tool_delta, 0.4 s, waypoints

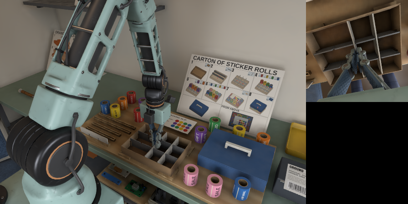R -2 603 664, 1 100 0, 84 -1 -54, 2. Base. Camera 664, -1 53 85, 100 3 0

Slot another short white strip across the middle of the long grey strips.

R500500501500500500510 B500500500
